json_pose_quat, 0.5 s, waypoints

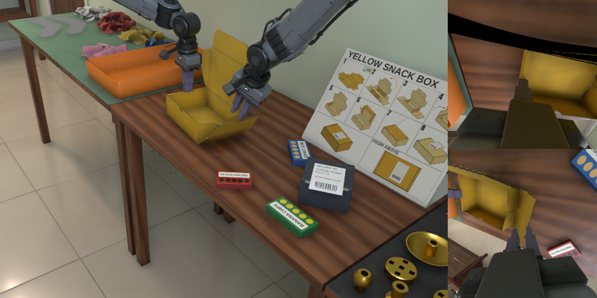R 133 -202 143, 4 45 -89, 33 -85 -41, 16. L 168 123 82, 1 0 -100, -10 -99 0, 0. Base. Camera -537 -1030 666, 51 68 -52, 81 -58 4
{"right": {"position": [0.133, -0.202, 0.143], "rotation": [0.223, -0.961, -0.157, -0.055], "gripper": 0.016}, "left": {"position": [0.168, 0.123, 0.082], "rotation": [0.002, 0.999, -0.051, 0.006], "gripper": 0.000}, "base": [0.000, 0.000, 0.000]}

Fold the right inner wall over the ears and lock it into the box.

{"right": {"position": [0.136, -0.231, 0.096], "rotation": [0.260, -0.965, 0.040, -0.012], "gripper": 0.050}, "left": {"position": [0.169, 0.124, 0.071], "rotation": [0.002, 0.999, -0.050, 0.011], "gripper": 0.001}}
